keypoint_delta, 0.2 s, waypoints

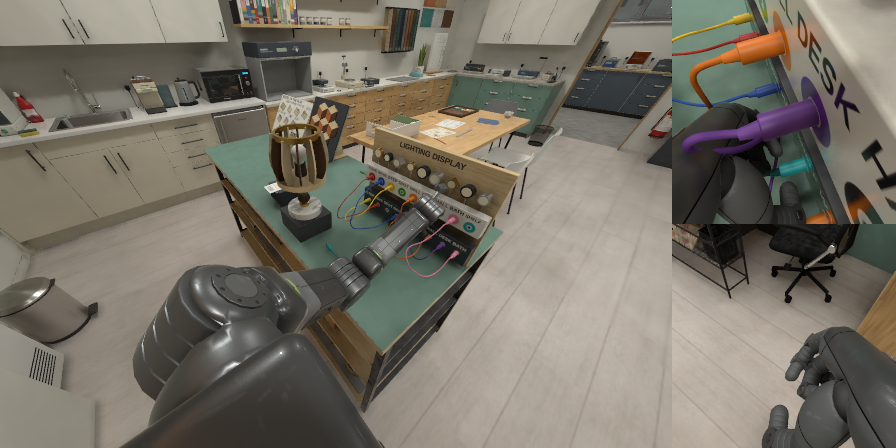R 694 489 -50, 14 85 51, 83 18 -53, 15, tips 17 26 106, 17 68 108, 6 44 74, -10 40 66, -22 39 60. L 285 553 605, 48 87 13, 62 -23 -75, 15, tips 17 -26 106, 17 -68 108, 6 -43 74, -10 -41 65, -21 -39 59. Base. Head 52 40. Camera 615, 0 65 76, 100 0 0

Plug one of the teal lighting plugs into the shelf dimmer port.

R500500500496499502503500498t500500500i500500500m500500500r500500500l500500500 L479471484496501504506495501t500500500i500499500m500500500r500500500l500500499 B500500500 E499500
